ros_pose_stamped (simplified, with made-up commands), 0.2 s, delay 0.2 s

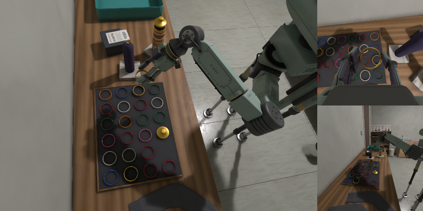R 800 -36 213, 65 -1 -76, -10 -99 -7, 59. Base. Camera 881 383 841, -17 -39 -91, -98 20 9
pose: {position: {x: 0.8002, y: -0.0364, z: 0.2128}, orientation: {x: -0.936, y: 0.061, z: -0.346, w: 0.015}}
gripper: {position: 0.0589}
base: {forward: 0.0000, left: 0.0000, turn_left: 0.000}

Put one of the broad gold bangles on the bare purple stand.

pose: {position: {x: 0.8207, y: -0.1262, z: 0.2528}, orientation: {x: -0.924, y: 0.148, z: -0.351, w: -0.026}}
gripper: {position: 0.0553}
